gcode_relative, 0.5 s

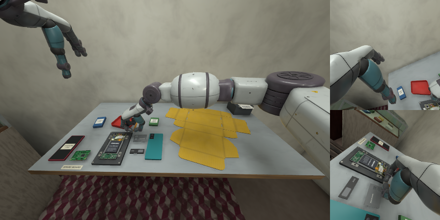R 733 92 841, 1 2 -100, 25 97 2, 0, tips 24 44 134, 28 70 136, 9 56 78. L 731 247 1190, 35 2 -94, -94 0 -35, 119, tips 22 14 152, 30 -130 154, 6 -130 154. Base. Camera 268 -13 1248, 84 -12 -52, -14 -99 0

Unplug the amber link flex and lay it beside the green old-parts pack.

T1 G91 G1 X44.4 Y-42.3 Z-27.9
T1 M100 (thumb) 0.1 -1.2 0.4
T1 M100 (index) -1.0 0.7 0.4
